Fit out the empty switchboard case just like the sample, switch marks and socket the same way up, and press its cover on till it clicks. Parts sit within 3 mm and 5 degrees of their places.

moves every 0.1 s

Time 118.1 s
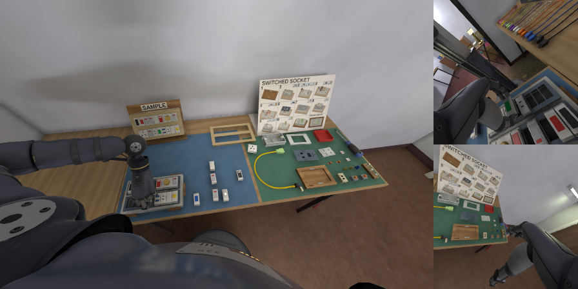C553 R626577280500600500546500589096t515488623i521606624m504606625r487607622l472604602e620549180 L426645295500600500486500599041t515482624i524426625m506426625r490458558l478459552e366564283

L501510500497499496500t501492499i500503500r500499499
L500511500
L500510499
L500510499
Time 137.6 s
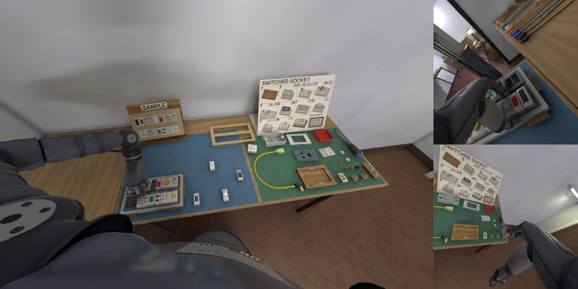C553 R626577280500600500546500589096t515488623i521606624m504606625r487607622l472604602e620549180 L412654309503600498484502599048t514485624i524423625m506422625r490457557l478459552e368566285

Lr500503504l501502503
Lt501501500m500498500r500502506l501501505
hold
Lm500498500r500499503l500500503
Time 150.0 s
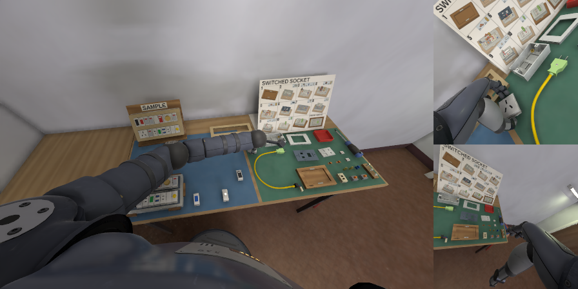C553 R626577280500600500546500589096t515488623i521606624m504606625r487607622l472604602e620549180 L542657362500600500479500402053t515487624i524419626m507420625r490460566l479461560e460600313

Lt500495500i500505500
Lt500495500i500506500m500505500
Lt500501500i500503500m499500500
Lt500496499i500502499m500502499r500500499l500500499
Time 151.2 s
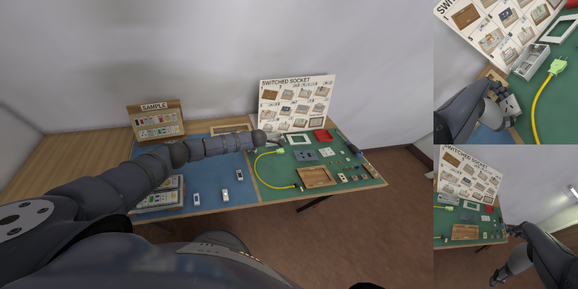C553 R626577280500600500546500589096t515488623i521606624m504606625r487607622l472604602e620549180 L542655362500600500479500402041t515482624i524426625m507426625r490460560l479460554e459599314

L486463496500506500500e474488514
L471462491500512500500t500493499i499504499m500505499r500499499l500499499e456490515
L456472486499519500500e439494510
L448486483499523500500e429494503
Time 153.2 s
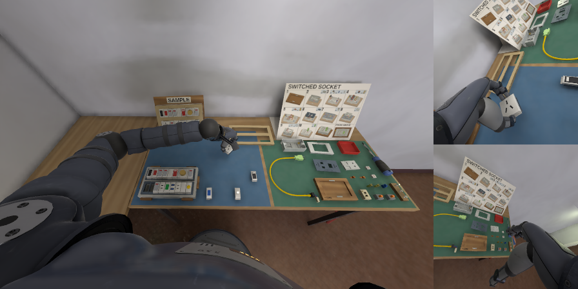C553 R626577280500600500546500589096t515488623i521606624m504606625r487607622l472604602e620549180 L508640351500600500433500425041t515482624i523427625m507426625r490458558l478459553e412591315

B485499572
R499499500 B484499577
B483499579
B483499581
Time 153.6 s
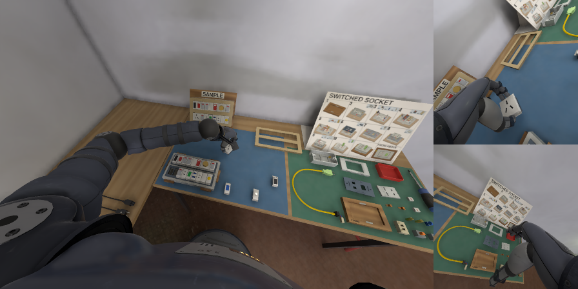C553 R626577280500600500546500589096t515488623i521606624m504606625r487607622l472604602e621549180 L508640351500600500433500426041t515482624i523427625m507426625r490458558l478459553e412591315

B483499581
Lt502492499i500503500 B483499580
B484499576
B485499571
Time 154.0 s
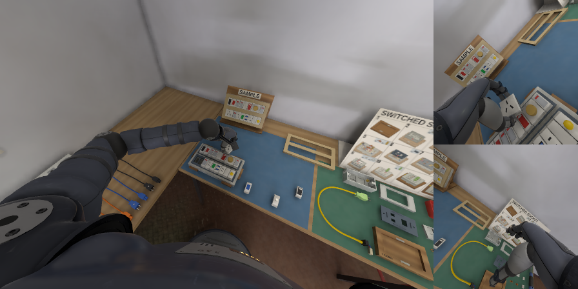C553 R626577280500600500546500589096t515488623i521606624m504606625r487607622l472604602e621549180 L508640351500600500433500426041t516482624i524426625m507426625r490458558l478459553e412591315

B486499564
B488499557
R501500499 B490499548
Lt499492499 B492499538
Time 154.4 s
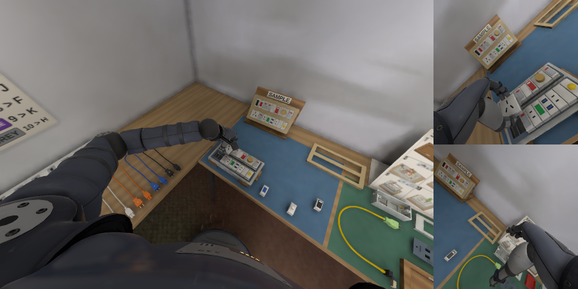C553 R626577280500600500546500589096t515488623i521606624m504606625r487607622l472604602e621549182 L508640351500600500433500426041t516482624i524426625m507426625r490458558l478459553e410591314

L501500500 B494499527
R501501499 B496499517
L502500500
R501500499
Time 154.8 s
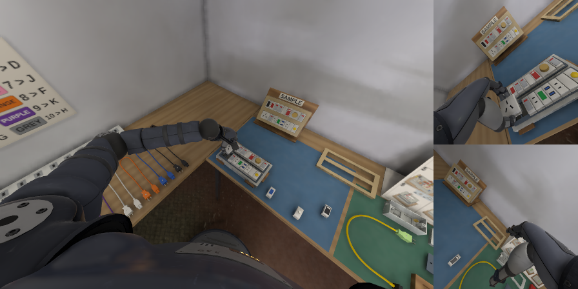C553 R626577280500600500546500589096t515488623i521606624m504606625r487607622l472604602e620549180 L508640351500600500433500426041t515482624i524426625m507426625r490458558l478459553e412591316

hold
hold
hold
L499501500 B500500500
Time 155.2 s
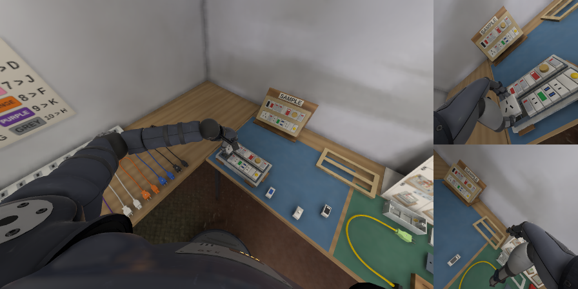C553 R626577280500600500546500589096t515488623i521606624m504606625r487607622l472604602e620549180 L508640351500600500433500426041t515482624i524426625m507426625r490458558l478459553e412591315

L498508501
L497515501500499500500
L497514501
Lt501492499m499504499
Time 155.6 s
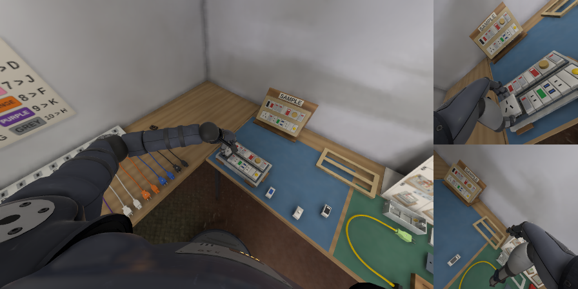C553 R626577280500600500546500589096t515488623i521606624m504606625r487607622l472604602e620549180 L507644351500600500434500425041t515482624i524426625m507426625r490458558l478459553e412593314

L500501500
L500501500
hold
L500500500
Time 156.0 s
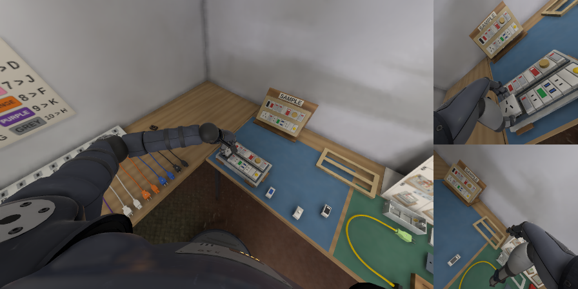C553 R626577280500600500546500589096t515488623i521606624m504606625r487607622l472604602e620549180 L507645351500600500434500425041t515482624i524426625m506426625r490458558l478459553e412593314

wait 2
L500505499502501500500
L500510498503501500500
L499511498
L500510499501500500500
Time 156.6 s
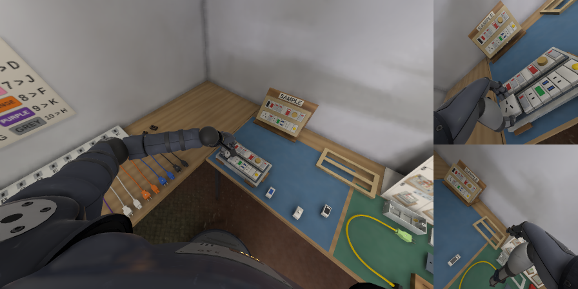C553 R626577280500600500546500589096t515488623i521606624m504606625r487607622l472604602e620549180 L507648351500600503433502426041t515482624i524426625m506426625r490458558l478459553e412595313

L500511500501500500500
L500511500
L499507500
hold
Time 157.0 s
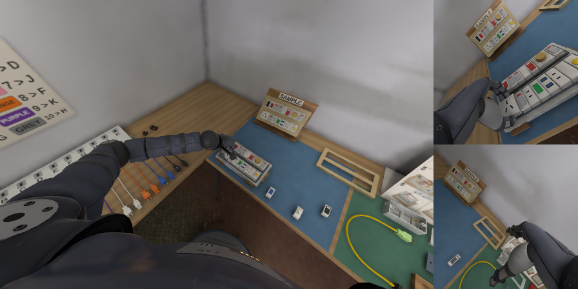C553 R626577280500600500546500589096t515488623i521606624m504606625r487607622l472604602e620549180 L507652351500600504433503426041t515482624i524426625m506426625r490458558l478459553e412597312

hold
L500499500
hold
hold
L500504500t500496500i500502500m500502500
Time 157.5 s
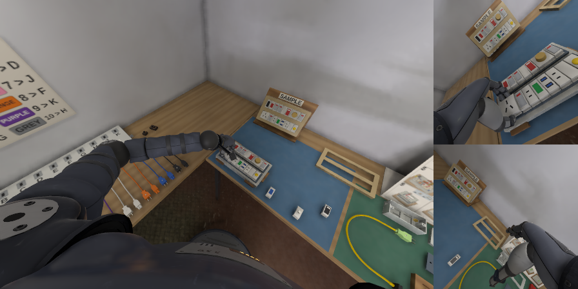C553 R626577280500600500546500589096t515488623i521606624m504606625r487607622l472604602e620549180 L507652351500600504433503426041t515482624i524426625m506426625r490458558l478459553e412597312

L500507500t500499500i500500501m500500501
Lt500502500i500498500m500498500
Lt500503500i500497500m500497500
L500496500t500504500i500496499m500496499
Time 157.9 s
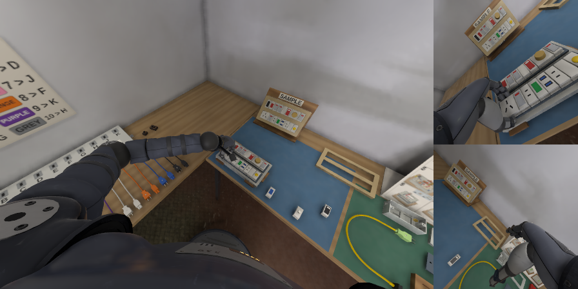C553 R626577280500600500546500589096t515488623i521606624m504606625r487607622l472604602e620549180 L507654351500600504433503426045t515484625i524424626m506424625r490458558l478459553e413598311

L500492500t500505500i500495500m500495500r500500502l500500502
L500484501t500503500r500501504
L499481500t500501500i500498500l501502503
L500486500r500500504l501502503
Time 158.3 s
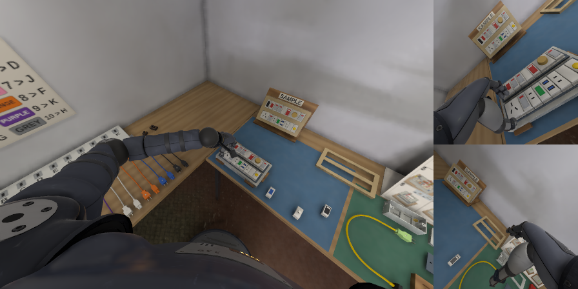C553 R626577280500600500546500589096t515488623i521606624m504606625r487607622l472604602e620549180 L507648351500600504433503426053t515488625i524420626m506419625r490459561l478460556e412596313

L500495500r500499503l501501504
Lr500500502
Lr500500502
Ll500500501
Lt500502501i499496501m500505498r500501501
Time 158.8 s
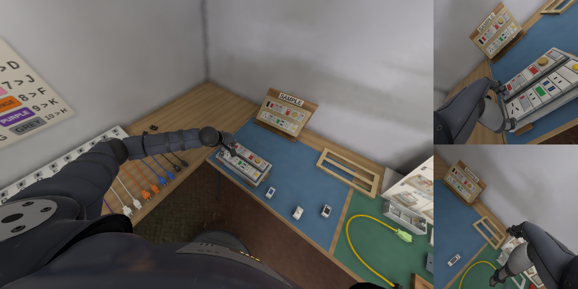C553 R626577280500600500546500589096t515488623i521606624m504606625r487607622l472604602e620549180 L507647351500600504433503426053t515488625i524419625m506419625r490459565l479461559e412595313

Lt500510501i497488501m499518489r500501501
Lt500518500i494480500m499531471
Lt500520498i493481498m500530458
Lt501515497i495488497m501515465
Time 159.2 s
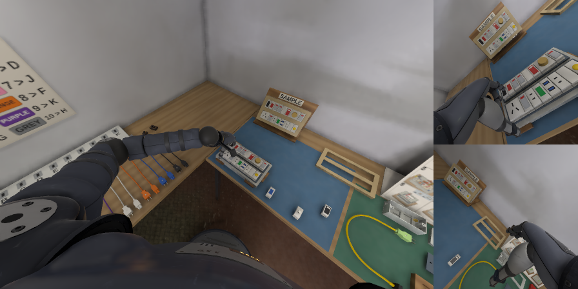C553 R626577280500600500546500589096t515488623i521606624m504606625r487607622l472604602e620549180 L507647351500600504433503426067t515508624i517397625m505455588r490460566l478461559e412595313

Lm501505480
Lt500503499m501501492
hold
L499499501500499500500t500491501i500504501
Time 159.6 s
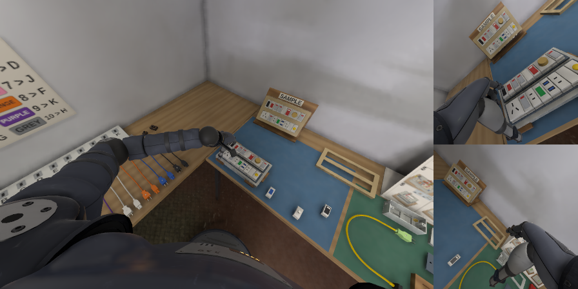C553 R626577280500600500546500589096t515488623i521606624m504606625r487607622l472604602e620549180 L507647351500600504433503426072t515512623i516394624m506456575r490460566l478461559e412595313

L496494506499494501500t500484501i499512502e501495504
L491490513498486502500t500484498i499512501
L485492523498476501500t500488492i500513495
L481498529499470500500t501487484i500511490
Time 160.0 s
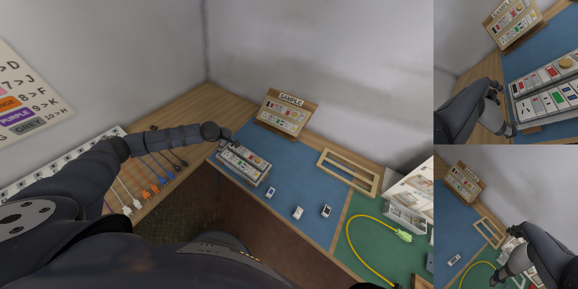C553 R626577280500600500546500589096t515488623i521606624m504606625r487607622l472604602e620549180 L504644357498600501449500414046t515494621i515409624m507456574r490460566l478461559e413594314

L481501527499472499500t501490486i501513483
L486500520500479499500t501489490i501511487
L492499511500488500500t500491496i501510493
Lt499499499i500501498
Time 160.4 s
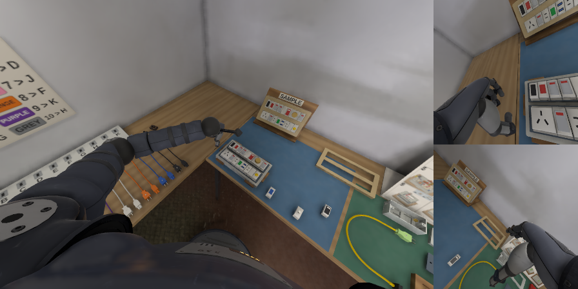C553 R626577280500600500546500589096t515488623i521606624m504606625r487607622l472604602e620549180 L498644365499600500479499402022t517479606i516426608m507456574r490460566l478461559e416596314

Lt500497499i501503499m500500497r500500498l501500498
Lt500499500i500504500m499500500r500500501l501500500
Lt501497500m500500501r500500501l500500501
B501500497
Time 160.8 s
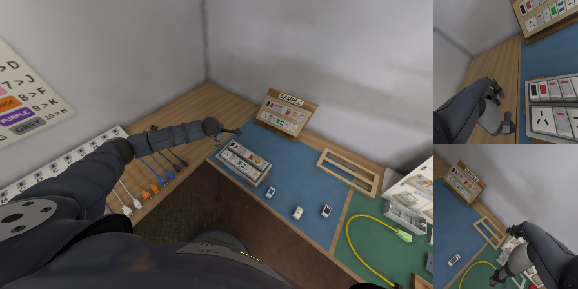C553 R626577280500600500546500589096t515488623i521606624m504606625r487607622l472604602e620549180 L498644365499600500479500402019t517477606i517430608m506456574r490460566l479461560e416596314

Li500502500m500500499r500500499l500500499 B502500491
Li500499500m499500500r501500500l501500500 B505500481
Li500502499m500500499r500500499l501500500 B508500471
R501500499 L502500500i500499500m500500501r500500501 B510500461
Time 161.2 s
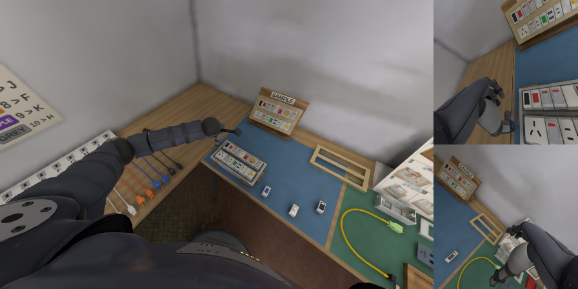C553 R626577280500600500546500589096t515488623i521606624m504606625r487607622l472604602e621549180 L498644365499600500479500402018t517476606i517430607m506456574r490460566l479461559e416596314

L502501501 B512499453
R501500499 B514499445
B516499439
L501500500 B517499434
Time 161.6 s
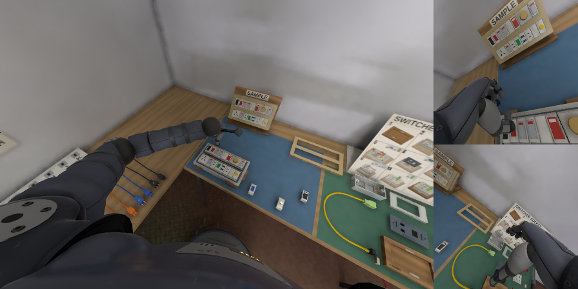C553 R626577279500600500546500589096t515488623i521606624m504606625r487607622l472604602e620549179 L498644365499600500479500402018t517476606i517430607m506456575r490460566l479461560e416596314

B519499428
B520499423
R501500499 B521498420
B522498418
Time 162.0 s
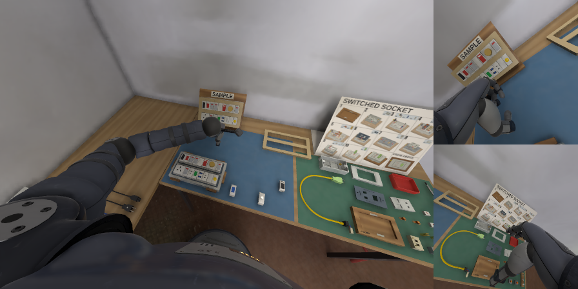C553 R627577279500600500546500589096t515488623i521606624m504606625r487607622l472604602e621549182 L498644365499600500479500402018t517476606i517430607m506456575r490460566l479461560e413596310

B522498418
B521498418
B521498419
L500499499 B520498422
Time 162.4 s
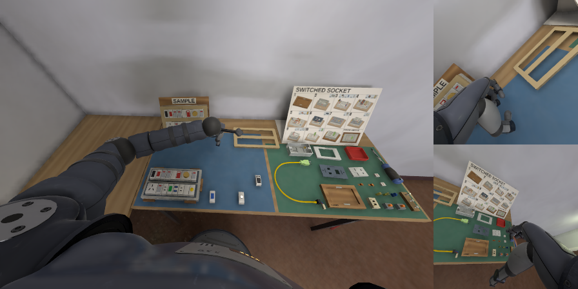C553 R627577279500600500546500589096t515488623i521606624m504606625r487607622l472604602e621549182 L498644365499600500479500402018t517476606i517430607m506456575r490460566l479461560e414596311

B519498426
B518498431
R499500500 B517499437
B515499444
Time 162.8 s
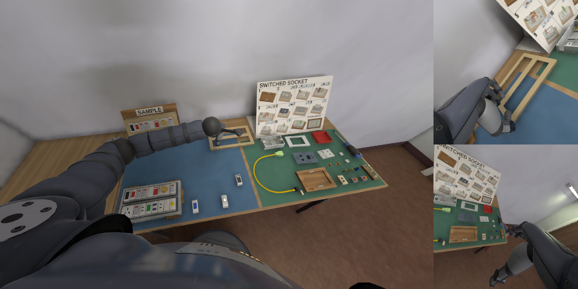C553 R626577279500600500546500589096t515488623i521606624m504606625r487607622l472604602e620549181 L498644365499600500479500402018t517476606i517430607m506456575r490460566l479461560e414596312

L499500500 B513499450
B511499457
B508499467
R499500500 B506499476
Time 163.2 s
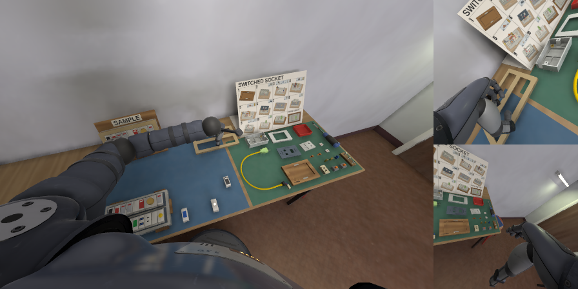C553 R626577279500600500546500589096t515488623i521606624m504606625r487607622l472604602e620549180 L498644365499600500479500402018t517476606i517430607m506456575r490460566l479461560e415596313

L498500500 B503499486
R498499501 L497500500
hold
hold
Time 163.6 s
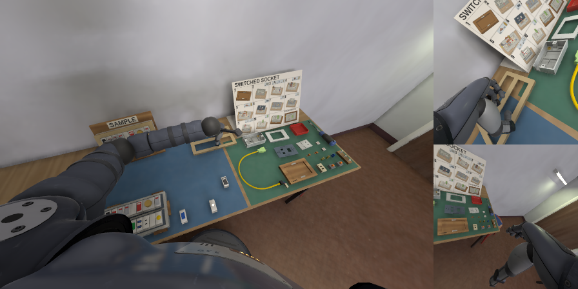C553 R626577280500600500546500589096t515488623i521606624m504606625r487607622l472604602e620549180 L498644365499600500479500402018t517476606i517430607m506456575r490460566l479461560e416596314

hold
hold
hold
R500500500
hold
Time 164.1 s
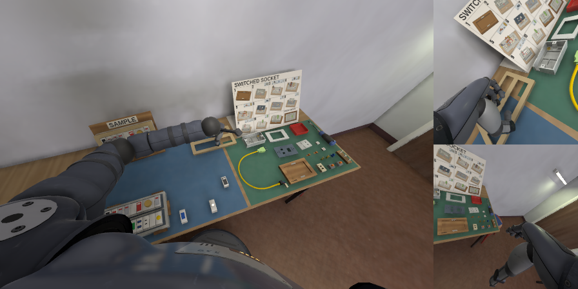C553 R626577280500600500546500589096t515488623i521606624m504606625r487607622l472604602e620549180 L498644365499600500479500402018t517476606i517430607m506456575r490460566l479461560e416596314

hold
L494500509500491500500 B500500500
L487500518500481500500
L481500526500473500500
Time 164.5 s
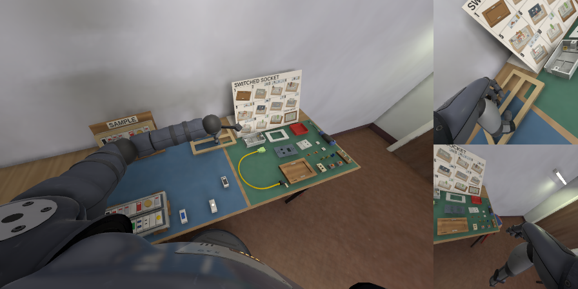C553 R626577280500600500546500589096t515488623i521606624m504606625r487607622l472604602e620549180 L494644370499600499497499400018t517476606i517430607m506456575r490460566l479461560e418597314

L478501530500470499500
L481506526500474499500
L486511518501482500500
L493509509501491501500
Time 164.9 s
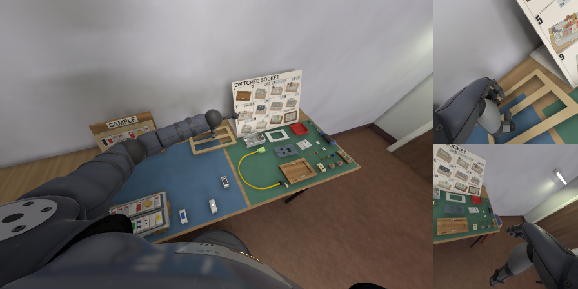C553 R626577280500600500546500589096t515488623i521606624m504606625r487607622l472604602e620549180 L487647380500600500530500405018t517476606i517430607m506456575r490460566l479461560e423598315

hold
L500500500500499500500
hold
L500502499
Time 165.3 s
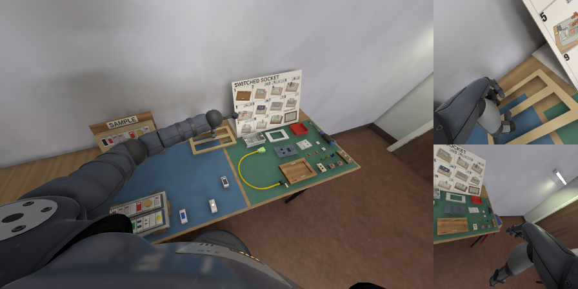C553 R626577280500600500546500589096t515488623i521606624m504606625r487607622l472604602e620549180 L487648380500600500531500405018t517476606i517430607m506456575r490460566l479461560e425599315

L500512499e501501499
L501523500e503504498
L500529500
L500530500
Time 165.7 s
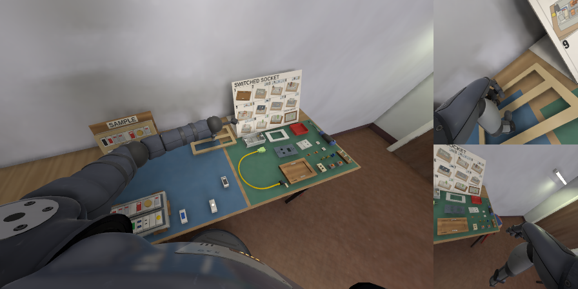C553 R626577280500600500546500589096t515488623i521606624m504606625r487607622l472604602e620549180 L487656380500600500531500405018t517476606i517430607m506456575r490460566l479461560e426600314

L500525500
L500518499
L500508500
L500503500
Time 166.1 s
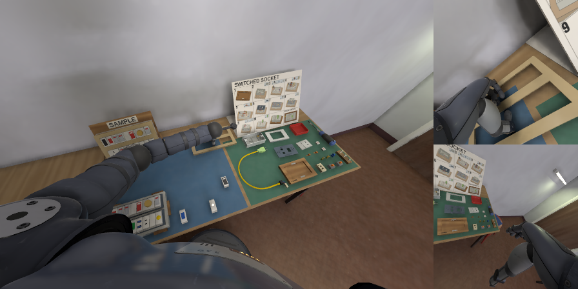C553 R626577280500600500546500589096t515488623i521606624m504606625r487607622l472604602e620549180 L487664380500600500531500405018t517476606i517430607m506456575r490460566l479461560e427603312

hold
hold
Lt500495500i500505500
hold
Li500505500
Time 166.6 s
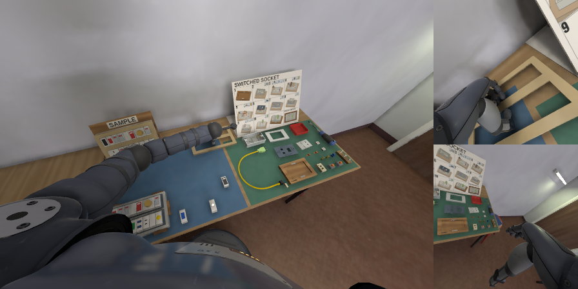C553 R626577280500600500546500589096t515488623i521606624m504606625r487607622l472604602e620549180 L487664380500600500531500405013t517473606i517433608m506456575r490460566l479461560e428603312

Li500505500
Lt500499500i500505500
Lt501498500i501505500
Lt501497500i501505500
Lt500499500i500501500
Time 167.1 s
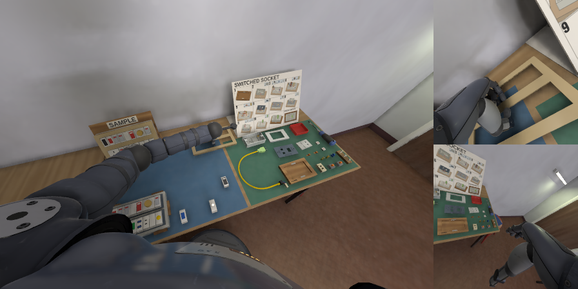C553 R626577280500600500546500589096t515488623i521606624m504606625r487607622l472604602e620549180 L487664380500600500531500405008t518470607i518438608m506457574r490460566l479461560e427603312

Lt500497498i501504497m500500499r500500499l500500499
Lt500492496i501508495m500500497r500500497l500500497
Lt501489495i502511494
Lt501490495m500500497r500500497l501500497
Lt501489495i502513494m500500497r500500497l501499498
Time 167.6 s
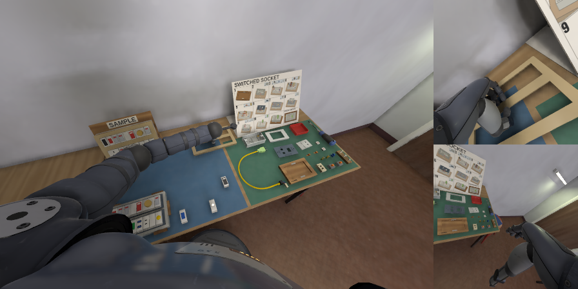C553 R626577280500600500546500589096t515488623i521606624m504606625r487607622l472604602e620549180 L487664380500600500531500405006t518469606i518439608m506456571r490460563l479461557e427603312

Lm500500497r500500497l501499498
Lm500500497r500500497l500500498
hold
Lm500500497r500499497l500500498
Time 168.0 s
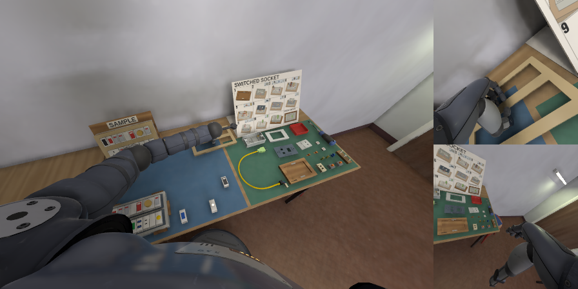C553 R626577280500600500546500589096t515488623i521606624m504606625r487607622l472604602e620549180 L487664380500600500531500405006t518469606i518439608m506456567r490460560l479460554e427603312

hold
Li503513493m500500497l500499498
Lr499499498
L500499500
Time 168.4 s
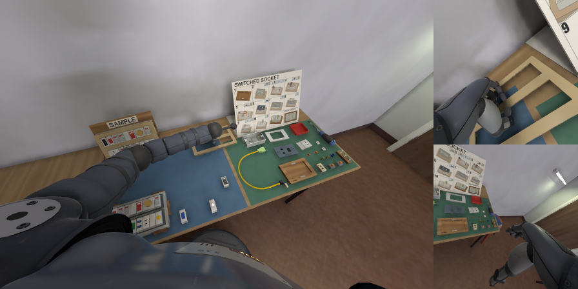C553 R626577280500600500546500589096t515488623i521606624m504606625r487607622l472604602e620549180 L487664380500600500531500405006t519469607i520439608m506456564r490459557l479459552e428603312

L500496500m500499498r500499499l500499499
L500486500
L499472500m500499499r500498499
L496460491500506500500e480487505
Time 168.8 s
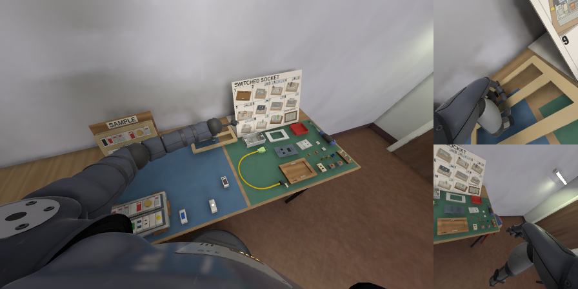C553 R626577279500600500546500589096t515488623i521606624m504606625r487607622l472604602e620549180 L487656380500600500531500405006t518468606i520439609m506455563r490457556l478458551e426602313

L491453477500515500500e462484501
L484462462500523500500e448485492
L480480452500529500500e442487482
L481495452499528500500e447488478
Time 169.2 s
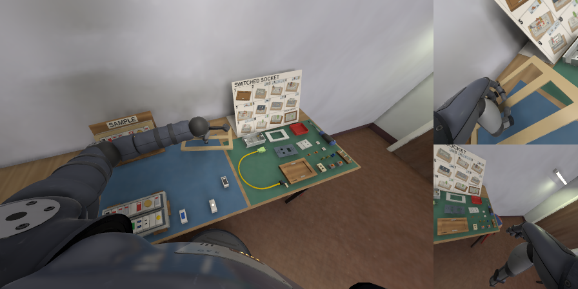C553 R626577280500600500546500589096t515488623i521606624m504606625r487607622l472604602e620549180 L481643366500600501502501400006t518468606i520439609m506455563r490457556l478458551e406595310

L486500461499522500500
L492500476499514500500
L497500490499507500500
hold
